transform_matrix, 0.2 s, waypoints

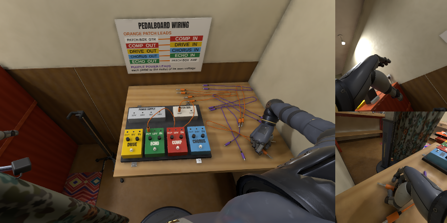R 212 -574 7, -45 -8 -89, -19 98 1, 13, tips 17 27 106, 17 67 107, 6 43 74, -10 40 67, -22 39 59. L 520 285 369, 87 0 -50, -50 0 -87, 96, tips 15 12 123, 21 -106 124, 4 -106 125, -13 -107 122, -28 -104 102. Base. Head -23 51. Camera 119 -31 680, 58 -25 -77, -40 -92 0
right matrix: -0.873 -0.193 -0.449 0.212 -0.176 0.981 -0.079 -0.574 0.455 0.010 -0.890 0.007; gripper: 0.013; thumb: 0.017 0.027 0.106; index: 0.017 0.067 0.107; middle: 0.006 0.043 0.074; ring: -0.010 0.040 0.067; little: -0.022 0.039 0.059
left matrix: -0.002 -0.498 0.867 0.520 -1.000 0.000 -0.003 0.285 0.001 -0.867 -0.498 0.369; gripper: 0.096; thumb: 0.015 0.012 0.123; index: 0.021 -0.106 0.124; middle: 0.004 -0.106 0.125; ring: -0.013 -0.107 0.122; little: -0.028 -0.104 0.102
base: 0.000 0.000 0.000
head: -0.406 0.885

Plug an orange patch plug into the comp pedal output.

right matrix: -0.872 -0.195 -0.448 0.208 -0.177 0.981 -0.083 -0.573 0.456 0.007 -0.890 -0.006; little: -0.021 0.039 0.059
left matrix: -0.002 -0.499 0.867 0.521 -1.000 -0.001 -0.003 0.285 0.002 -0.867 -0.499 0.368
